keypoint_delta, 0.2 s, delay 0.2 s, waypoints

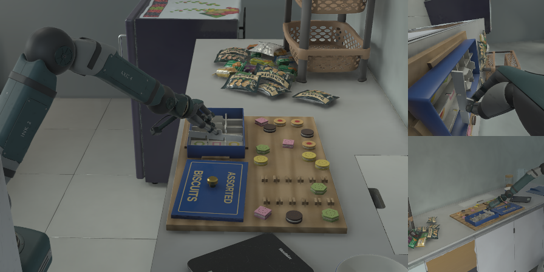R 23 700 1472, 68 73 6, 8 -15 99, 0, tips 15 40 124, 17 53 126, 6 44 65. Base. Camera 783, 0 44 90, 100 1 0

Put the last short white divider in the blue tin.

R501504498505497499505495507t503509497i501492497m500500500 B501500500
